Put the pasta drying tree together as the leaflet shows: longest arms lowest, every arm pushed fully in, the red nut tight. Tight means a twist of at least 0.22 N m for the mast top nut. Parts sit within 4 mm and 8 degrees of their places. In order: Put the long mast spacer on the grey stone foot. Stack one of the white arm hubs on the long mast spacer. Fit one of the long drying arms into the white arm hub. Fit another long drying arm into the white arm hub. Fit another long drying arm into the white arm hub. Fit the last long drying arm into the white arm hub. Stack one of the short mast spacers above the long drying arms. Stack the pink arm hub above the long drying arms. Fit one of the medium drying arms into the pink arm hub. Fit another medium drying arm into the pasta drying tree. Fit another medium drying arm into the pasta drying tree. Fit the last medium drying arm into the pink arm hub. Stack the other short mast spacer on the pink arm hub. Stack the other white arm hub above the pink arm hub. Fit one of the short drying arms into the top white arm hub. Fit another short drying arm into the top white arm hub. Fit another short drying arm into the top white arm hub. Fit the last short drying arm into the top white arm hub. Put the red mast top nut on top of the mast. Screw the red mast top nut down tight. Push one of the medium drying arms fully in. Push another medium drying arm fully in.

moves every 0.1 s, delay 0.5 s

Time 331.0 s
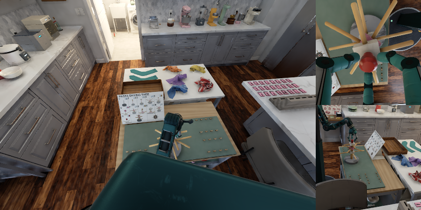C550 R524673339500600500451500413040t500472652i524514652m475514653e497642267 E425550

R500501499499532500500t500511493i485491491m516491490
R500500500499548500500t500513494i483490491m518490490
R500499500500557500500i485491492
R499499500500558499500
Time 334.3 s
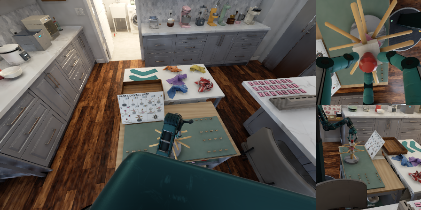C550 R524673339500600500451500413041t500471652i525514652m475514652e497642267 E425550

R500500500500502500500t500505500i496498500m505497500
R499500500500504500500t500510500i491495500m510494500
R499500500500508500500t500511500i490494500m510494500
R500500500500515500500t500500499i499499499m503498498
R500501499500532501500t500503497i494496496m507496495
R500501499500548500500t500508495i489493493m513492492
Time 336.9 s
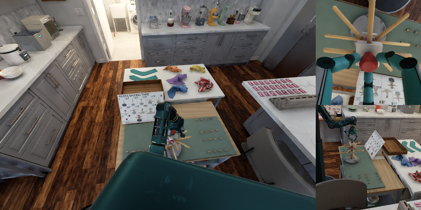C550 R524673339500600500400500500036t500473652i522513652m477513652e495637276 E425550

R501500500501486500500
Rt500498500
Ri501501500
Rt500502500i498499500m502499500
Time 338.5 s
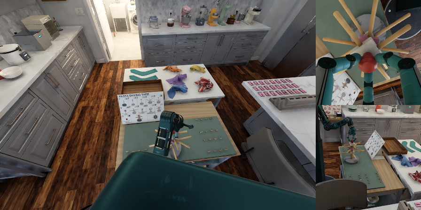C550 R524673339499600500418499443031t500476652i520511652m479512652e496640270 E425550

hold
hold
hold
hold
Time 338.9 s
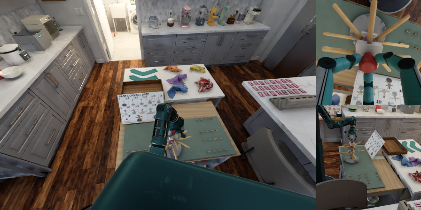C550 R524673339499600500404499529030t500476652i520511652m479512652e496634282 E425550

R501499500501498500500t500506498i492495497m508495497
R501499500501495500500t500499500i499500500m500500501
R500499500500492500500i501500500m499501500
R500499500500486500500t500498500i501501500m499501500
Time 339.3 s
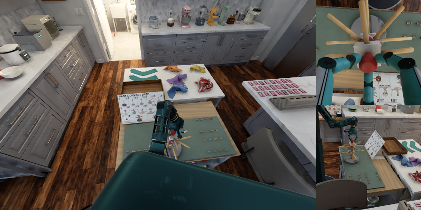C550 R524673339500600500406500534030t500476652i520511652m479512652e496633283 E425550

R500500500500469501500t500498500i501501499m499501499
R500500500500452501500m498501499
R500501499500443500500
R500500499501441500500
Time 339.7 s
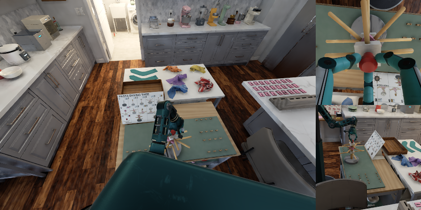C550 R524673339500600500404500528034t500475652i521512653m478513653e496634282 E425550

R500500499501440500500
R501500499501444500500i501501500
R501500500501464500500t500499500
R501500500501486500500i502501501m499501501
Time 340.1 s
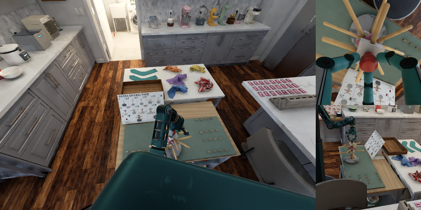C550 R524673339499600499405499470037t500473652i523513652m477514652e495638274 E425550

hold
hold
Rt500499500
hold
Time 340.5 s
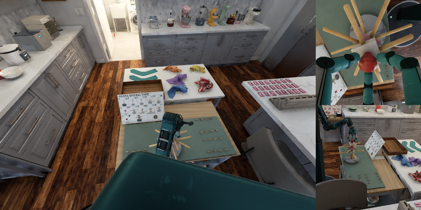C550 R524673339500600500449499414038t500473652i523513652m476514652e497642267 E425550

R500500500500501500500t500505501i495497500m505497500
R500500500500503500500t500511501i490494500m510494500
R499500500500506500500t500511500i490494500m511494500
R499500500499510500500t500502498i496498498m504497498
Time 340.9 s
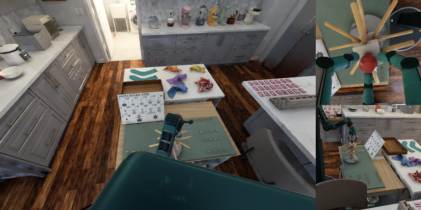C550 R525673339499600500450500413041t500472652i525514653m475515653e497642266 E425550

R499501500499523500500t500507495i489494493m511494493
R499501500499541500500t500512493i483490489m517490489
R500500500500553500500t500513494
R500499500500558499500
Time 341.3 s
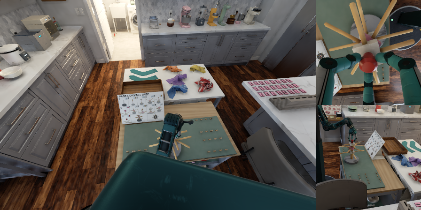C550 R524673339499600500447500415032t500477654i521512654m478512654e497642267 E425550

R500499500500559499500
R500499501499559500500
R500498500500546500500
R500498500500524499500
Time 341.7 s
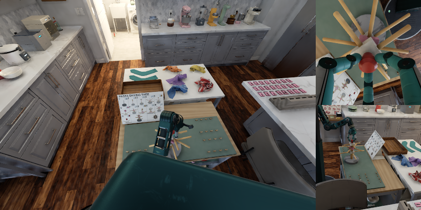C550 R524673339499600500412499452030t500476652i520511652m479512652e495640271 E425550

hold
hold
hold
hold
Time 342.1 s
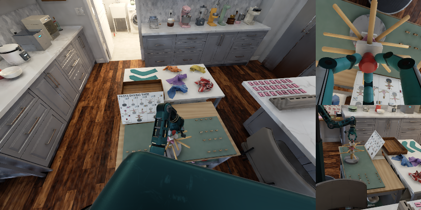C550 R524673339499600500404499528030t500477652i520511652m479512652e496634281 E425550

R501498500
R501497500
hold
hold
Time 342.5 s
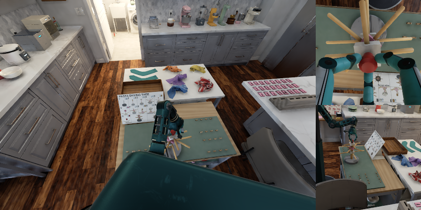C550 R524673339500600500406500533030t500476652i520511652m479512652e496633282 E425550

R501497500500498500500t500506497i492495496m508495496
R501497500500496500500t500499500i499500500m501500500
R501497500500493500500i501500500m499500500
R500498500500487500500t500498500i501500500m499501500
R500500499500469501500t500498500i501500499m498501500
R499501499500451501500t500497500i501501499m498501500
R500500499500442500500t500498500m498501500
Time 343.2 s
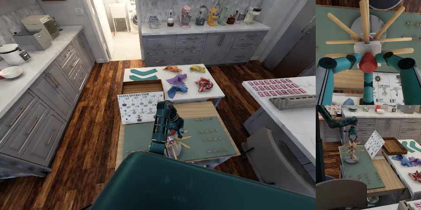C550 R524673339500600500405500532031t500476652i521512652m479512652e496633282 E425550

R500500499500441500500t500499500
R500500499501441500500i501501500m499501500
R500501499501445500500t500499500
R501500500501464500500
